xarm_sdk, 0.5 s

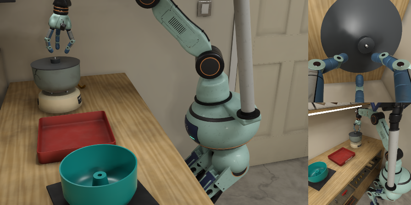R 570 -220 251, 17 -5 -98, 89 -41 17, 54, tips 0 -35 147, 31 18 147, -30 17 146. Base. Camera 568 1246 585, -26 -89 -38, -96 28 0
arm.set_servo_cartesian([570.1, -219.8, 251.3, 170.0, -1.2, 65.4])
arm.set_gripper_position(325)
arm.move_thumb(0.0, -35.0, 146.8)
arm.move_index(30.7, 17.8, 146.9)
arm.move_middle(-30.4, 17.5, 146.4)
base.move(0.0, 0.0, 0.0)

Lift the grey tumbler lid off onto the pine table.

arm.set_servo_cartesian([587.0, -187.8, 251.0, 170.2, -1.8, 62.8])
arm.set_gripper_position(324)
arm.move_thumb(0.0, -35.1, 146.8)
arm.move_index(30.6, 17.9, 146.8)
arm.move_middle(-30.0, 17.9, 146.3)
base.move(0.2, -0.2, 0.0)
